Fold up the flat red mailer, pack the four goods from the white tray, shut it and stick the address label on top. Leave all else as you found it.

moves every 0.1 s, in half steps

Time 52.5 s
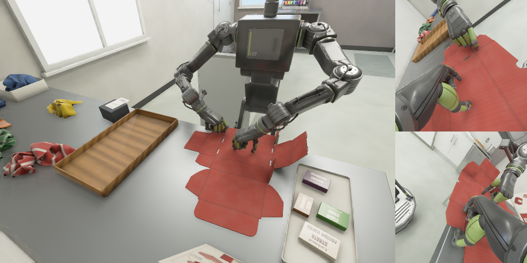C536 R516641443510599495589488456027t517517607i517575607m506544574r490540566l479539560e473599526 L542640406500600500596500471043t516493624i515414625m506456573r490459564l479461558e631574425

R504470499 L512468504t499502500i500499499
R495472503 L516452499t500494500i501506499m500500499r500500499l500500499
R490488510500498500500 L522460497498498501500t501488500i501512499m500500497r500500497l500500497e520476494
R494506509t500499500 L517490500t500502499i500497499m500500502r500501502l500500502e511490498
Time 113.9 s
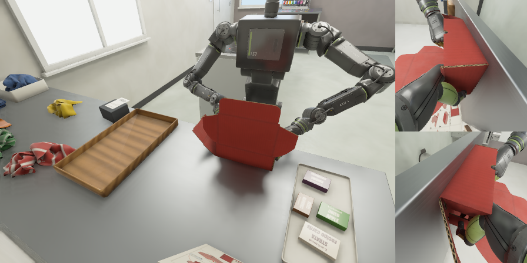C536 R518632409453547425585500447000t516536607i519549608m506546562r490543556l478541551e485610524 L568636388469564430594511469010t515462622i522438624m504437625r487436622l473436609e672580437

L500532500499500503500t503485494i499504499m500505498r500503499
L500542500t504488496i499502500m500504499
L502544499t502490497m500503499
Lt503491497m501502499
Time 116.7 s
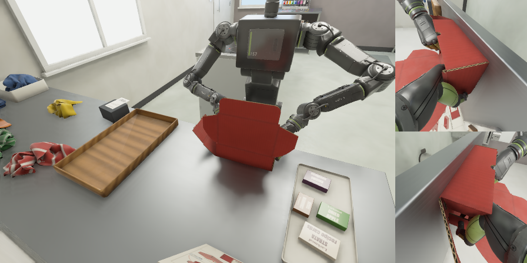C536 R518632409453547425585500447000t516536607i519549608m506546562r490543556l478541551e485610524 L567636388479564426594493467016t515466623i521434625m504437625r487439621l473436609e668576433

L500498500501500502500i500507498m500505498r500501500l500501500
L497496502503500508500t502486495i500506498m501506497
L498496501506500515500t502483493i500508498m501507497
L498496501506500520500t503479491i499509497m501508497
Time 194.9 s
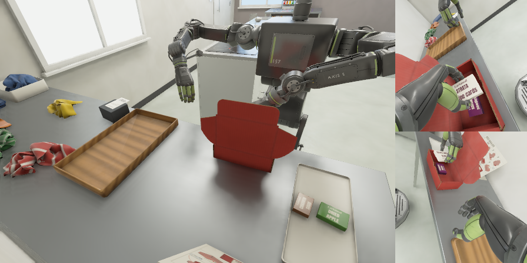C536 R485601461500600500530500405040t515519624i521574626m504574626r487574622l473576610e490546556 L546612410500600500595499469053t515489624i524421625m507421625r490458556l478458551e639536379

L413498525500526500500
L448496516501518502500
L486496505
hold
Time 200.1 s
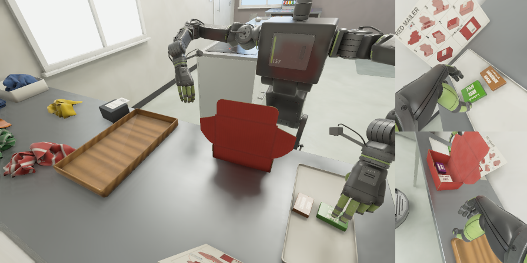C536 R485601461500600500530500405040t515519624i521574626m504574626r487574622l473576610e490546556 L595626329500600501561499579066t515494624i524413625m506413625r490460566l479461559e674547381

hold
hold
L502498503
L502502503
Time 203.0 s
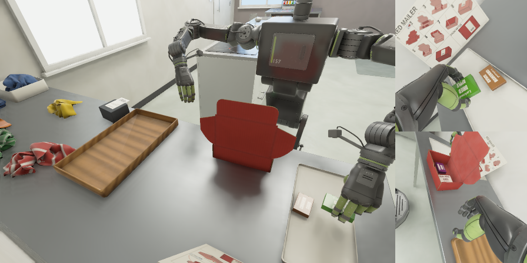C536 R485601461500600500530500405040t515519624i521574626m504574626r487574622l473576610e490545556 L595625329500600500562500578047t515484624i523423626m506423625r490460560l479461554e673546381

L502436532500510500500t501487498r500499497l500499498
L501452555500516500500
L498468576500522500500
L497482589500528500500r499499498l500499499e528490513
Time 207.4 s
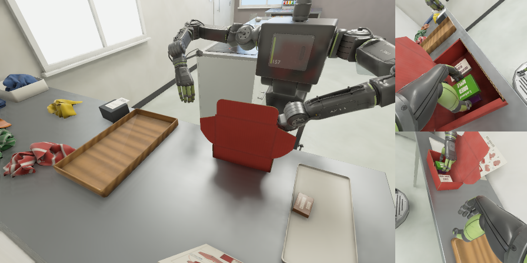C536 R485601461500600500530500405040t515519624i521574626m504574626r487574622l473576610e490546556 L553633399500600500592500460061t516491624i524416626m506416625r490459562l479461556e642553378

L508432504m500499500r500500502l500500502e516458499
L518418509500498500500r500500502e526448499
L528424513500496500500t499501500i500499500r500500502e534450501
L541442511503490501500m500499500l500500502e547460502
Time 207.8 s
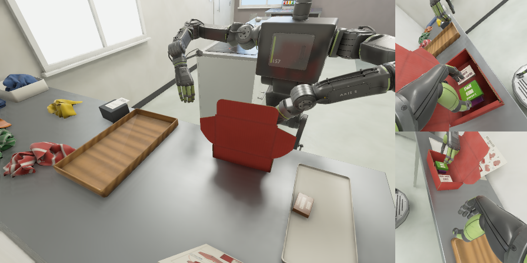C536 R485601461500600500530500405040t515519624i521574626m504574626r487574622l473576610e490545556 L556618401500600500592500461061t515491624i524415626m506415625r490459565l478461558e647543378

L553460507503482501500t500502500i500498500m500498500r500501501e558466504
L563476501503474501500t500502500r500501501e563470508
L566490494506470501500t500503500i500498500m500498500l501500501e567478510
L567496491506468501500t500502500e571490512
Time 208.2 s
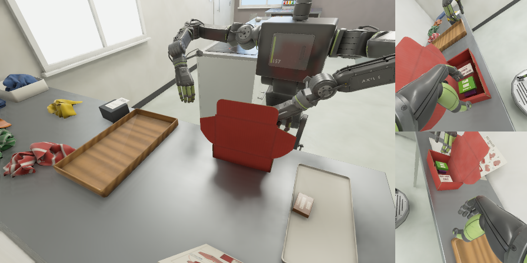C536 R485601461500600500530500405040t515519624i521574626m504574626r487574622l473576610e490546556 L569612401499600502598502479065t515493625i524414626m507413625r490460566l478461559e662536379

L565498490506466501500t500502500i500498500m500498500e573498516
L567500488506464501500e578510519
L567498488506464501500t500502500i500498500m500498500
L565498485506464501500
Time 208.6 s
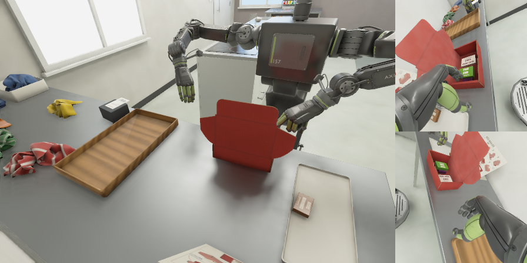C536 R485601461500600500530500405040t515519624i521574626m504574626r487574622l473576610e490546556 L583612399496600506600503506068t515495625i524412626m507411625r490460566l479461560e680538384

L556500479504466499500t500502500i500498500m500498500
L541502465504466499500
L522502447504466502500t500502500i500498500m500498500
L501502427504468502500
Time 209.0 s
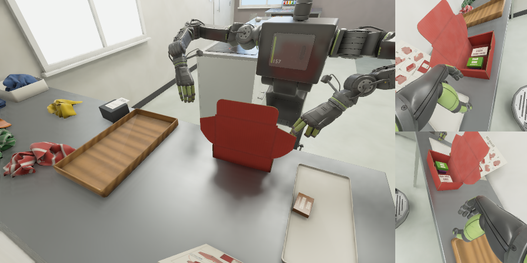C536 R485601461500600500530500405040t515519624i521574626m504574626r487574622l473576610e490546556 L592612391493599508595504532072t515496625i524410626m507409625r490460566l479461560e691543389

L487502412504468499500t500503500i500498500m500498500e478494489
L478504406504468499500t500502500e466490482
L474504404504468502500t500502500i500498500m500498500e460494481
L474502404504466502500
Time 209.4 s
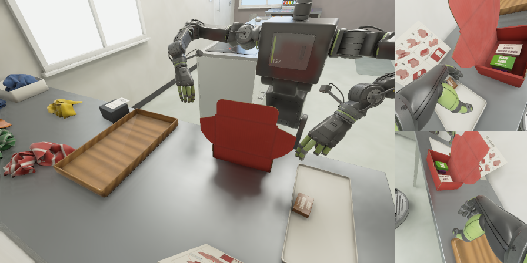C536 R485601461500600500530500405040t515519624i521574626m504574626r487574622l473576610e490546556 L588614370491599510584502554077t515499625i524408626m507408625r490460566l479461560e685542386

L475502403503466501500t500502500i500498500m500498500
L477504405503468501500
L477506409504468502500t500502500i500498500m500498500
L479516420501472502500e447506483
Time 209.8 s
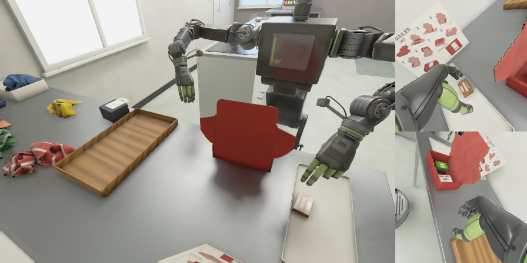C536 R485601461500600500530500405040t515519624i521574626m504574626r487574622l473576610e490546556 L582615349488599511567500574081t515501625i524406626m507406625r490460566l479461560e675543381

L485530435501478502500t500502500i500498500m500498500
L491546458501486502500
L497558481500492500500
L500538493
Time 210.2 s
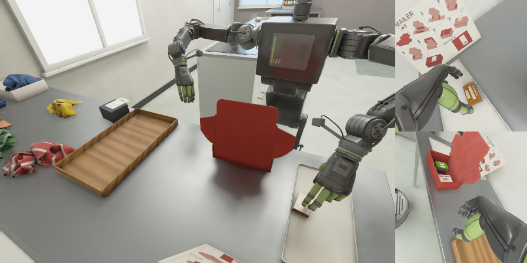C536 R485601461500600500530500405040t515519624i521574626m504574626r487574622l473576610e490545556 L579625339486598511558499581084t515503624i524404626m507404625r490460566l479461560e666547379

hold
hold
hold
hold
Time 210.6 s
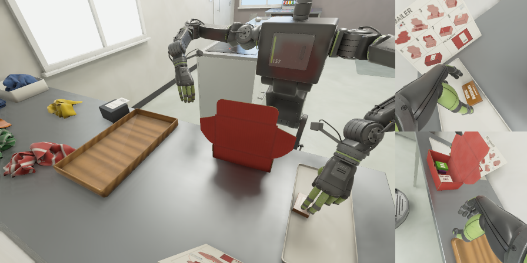C536 R485601461500600500530500405040t515519624i521574626m504574626r487574622l473576610e490545556 L579627338486599510558500581084t515503624i524404626m507404625r490460566l479461560e666548379

hold
L501518502
L499536503
L499538503
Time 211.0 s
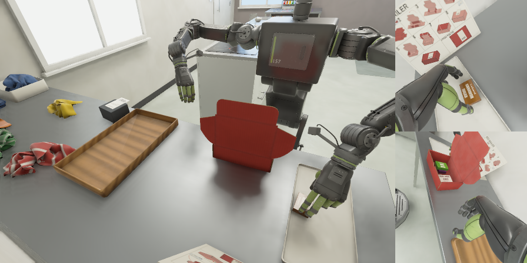C536 R485601461500600500530500405040t515519624i521574626m504574626r487574622l473576610e490545556 L579632339486599510558500581084t515503624i524404626m507404625r490460566l479461560e665550379

L501534502e486516497
L501532502e490514500
L501528502e493514500
L501514502e492510498
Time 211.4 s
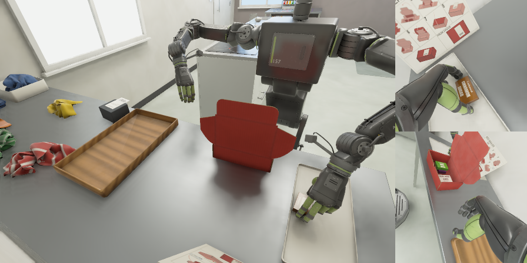C536 R485601461500600500530500405040t515519624i521574626m504574626r487574622l473576610e490545556 L579639339486599510558500581084t515503625i524404626m507404625r490460566l479461560e663554378

Le494504499
hold
Lt500496500i500503500m499505500
hold
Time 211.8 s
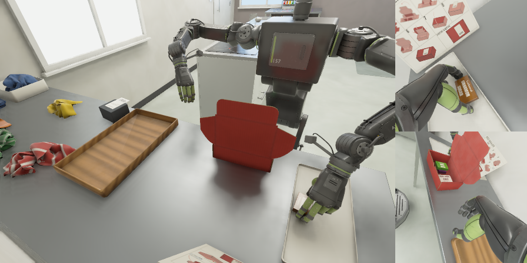C536 R485601461500600500530500405040t515519624i521574626m504574626r487574622l473576610e490545556 L579639339486599510558500581081t515501625i524405626m506406625r490460566l479461560e662554378

Lt500496500i500503500m500505500
Lt500496500i500503500m500505500
Lt500496500i500503500m500505500
Lt500496500i500503500m500505500
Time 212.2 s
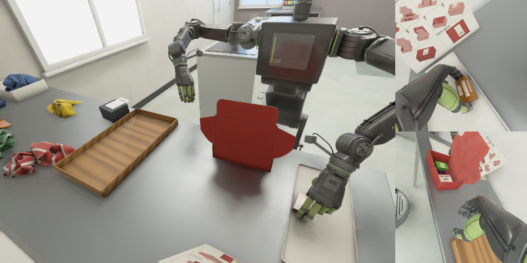C536 R485601461500600500530500405040t515519624i521574626m504574626r487574622l473576610e490545556 L579639339486599510558500581071t515496625i524409626m506412625r490460566l479461560e662554378

Lt500496500i500503500m500505500
Lt500499500i500503500m500501500
Lt500501500i500503500
Li500503500m500499500
Li500503500
Li500503500
Lt500498500i500499500m500501500
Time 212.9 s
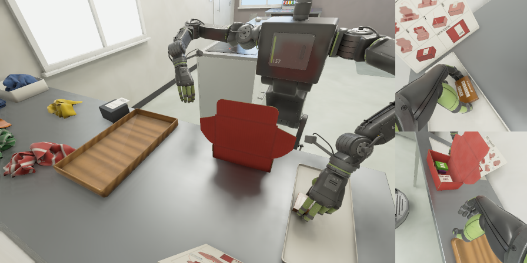C536 R485601461500600500530500405040t515519624i521574626m504574626r487574622l473576610e490545556 L579639339486599510558500581069t515497624i524414626m506412625r490460566l479461560e662554378

Lt500493501i500501500m500504500r500500499l500500499
Lt501487500i499503500m500506499r500500497l500500497
Lt501487500i499506500m500506499
L503494501m500507499r500500497
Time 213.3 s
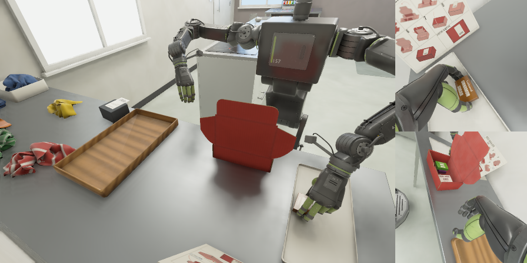C536 R485601461500600500530500405040t515519624i521574626m504574626r487574622l473576610e490545556 L579639339486599510558500581066t515494625i524413626m506414625r490460564l479461557e662554378

L503470501i500508499m500508499r500500497l501499498
L504440502t500489499l501499498
L503424505t500488500i500507500r500500497l501499498
L504424509i499505500m500506499r500500497l500500498e518460505
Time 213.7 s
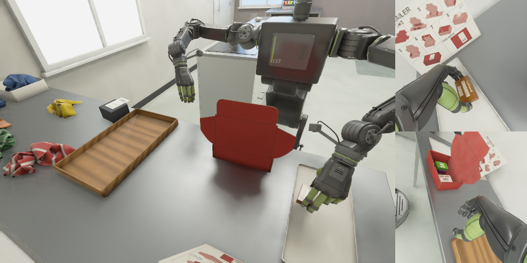C536 R485601461500600500530500405040t515519624i521574626m504574626r487574622l473576610e490545556 L579626339486599510558500582065t515495624i524415625m506415625r490460561l479460555e666549379

L507428522e522460507
L511436538500502500500r500499497l500500498e528466510
L519454560
L523472581l500499498
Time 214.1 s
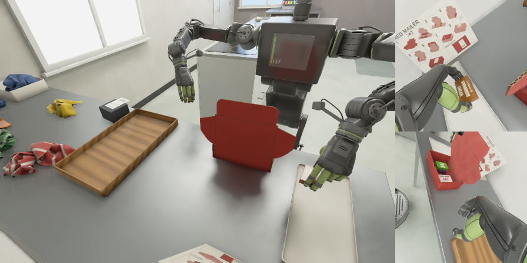C536 R485601461500600500530500405040t515519624i521574626m504574626r487574622l473576610e490546556 L581614349486599510558500581065t515495625i523415625m506415625r490459558l479460553e673542381

L527484593
L528492599500502500500r499499499
L528494602e535502513
L526496603e521500510
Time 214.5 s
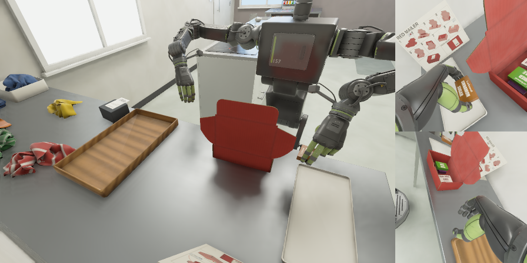C536 R485601461500600500530500405040t515519624i521574626m504574626r487574622l473576610e490546556 L587612371486599509559501581065t515495625i523415625m506415625r490458557l478459552e682543384

L517496600502502499500t499487499i500505500r500498499l500499499e509502503
L505496593502504499500e492502496
L479496579e459498482
L454498565e422498473
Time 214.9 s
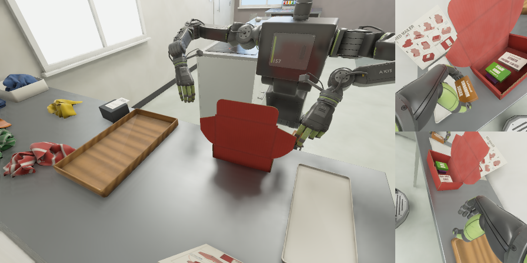C536 R485601461500600500530500405040t515519624i521574626m504574626r487574622l473576610e490546556 L585612390486599510560500580065t514494624i524415625m506415625r490457556l478458551e679543383

L431500554e395496470
L413498547500502500500e379494475
L405498542t501487500e376498485
L405496542501502502500e381500496
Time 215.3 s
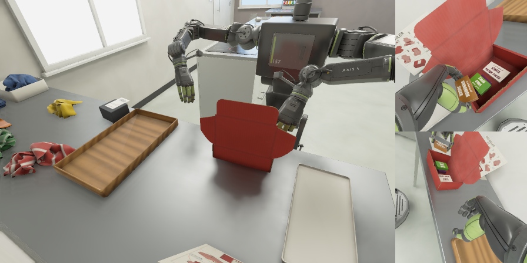C536 R485601461500600500530500405040t515519624i521574626m504574626r487574622l473576610e490546556 L565612401487599510561500579065t514494624i524415625m506414625r490457556l478458551e654542378

L405496542501502502500e384502506
L404498541500502500500e386504514
L406498540e390506524
L414496537e407504527
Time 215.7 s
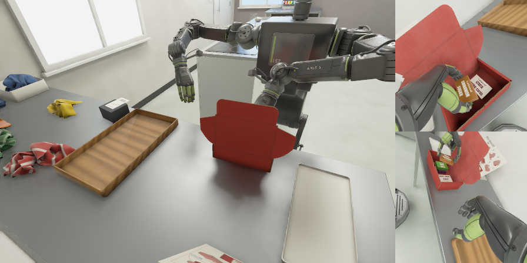C536 R485601461500600500530500405040t515519624i521574626m504574626r487574622l473576610e490545556 L543612410487599511562499579065t514494624i524415625m506414625r490457556l478458551e629543381

L446496524
L484496508499502503500
hold
Lt502487500
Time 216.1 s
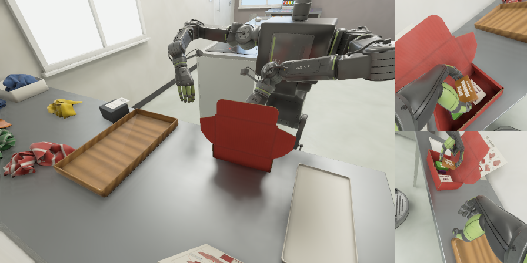C536 R485601461500600500530500405040t515519624i521574626m504574626r487574622l473576610e490546556 L538612411486598511562500578065t514494624i524415625m506414625r490457556l478458551e622543383

hold
hold
L489526491
L479554480
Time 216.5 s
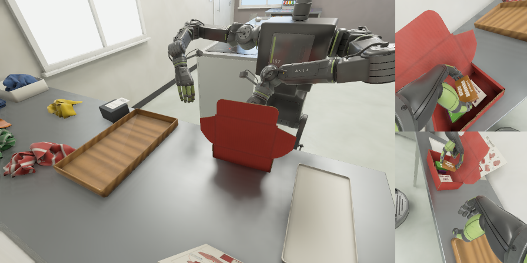C536 R485601461500600500530500405040t515519624i521574626m504574626r487574622l473576610e490546556 L536616410487598511563500578065t515494624i524414625m506415625r490457556l478458551e621545383

L483564482
L490562490e484540508
L498560497e486536507
L502552499e492536506
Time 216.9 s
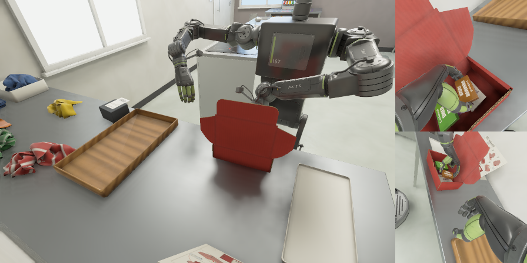C536 R485601461500600500530500405040t515519624i521574626m504574626r487574622l473576610e490546556 L534630408487599511563500578065t515494624i524414625m506415625r490457556l478458551e618554384

L503540501e492526506
L503530501t500491500i500504500m500505500e493520504
L503514501t500497500i500501500m500502500
Lt500501500i500499500m500499500
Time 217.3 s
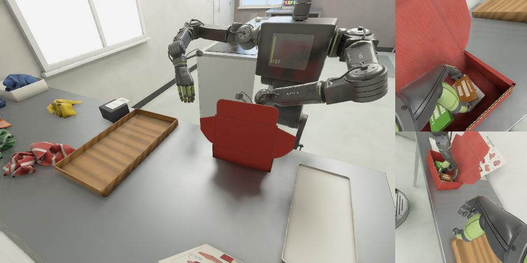C536 R485601461500600500530500405040t515519624i521574626m504574626r487574622l473576610e490546556 L534636408486598511563500578066t515495624i524414625m506414625r490457556l478458551e618559385

Lt500503500i500497500m500497500
Lt500505500i500495500m500495500
Lt500505500i500494500m500493500r500502504l501502503
Lt500502500m500493500r500501503l501503504
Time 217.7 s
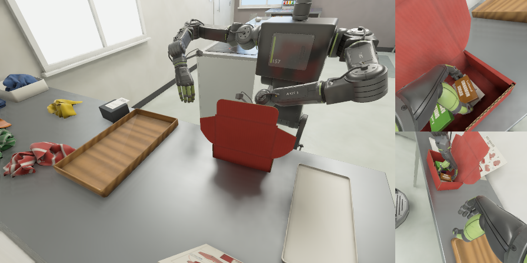C536 R485601461500600500530500405040t515519624i521574626m504574626r487574622l473576610e490546556 L534636408486598511563500578077t515500624i524408625m506409625r490458558l478459552e618559385

Lm500494500r500502507l500502504
L503492501m500499500r500500504
L503462501r500500504l500500502
L505432504r500500502
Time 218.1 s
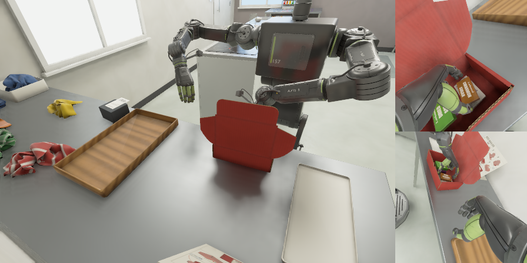C536 R485601461500600500530500405040t515519624i521574626m504574626r487574622l473576610e490546556 L534631408486598511563500578079t515500624i524407625m506406625r490459563l478460556e618557384

Re499502498 L512420507m500501500r500500502l501500502e508448494
L523422509500502500500t500498500r500501503l501501504e517444493
L537430511499506498500t500494500i500503500m500503500r500501501l501500502
L553440510498512497500t500498500i500501500m500501500r500501501l500500502
